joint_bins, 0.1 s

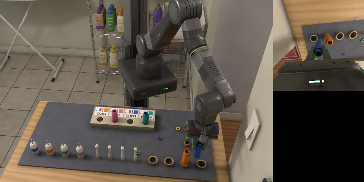R joints -3 49 65 0 66 29, 666 -31 115, 0 0 -100, -43 -90 0, 26. Torso joints 504. Base. Camera 1273 -495 1026, -72 25 -65, 33 94 0

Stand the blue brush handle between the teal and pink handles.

132 121 142 128 122 124 0 128 128 128 128
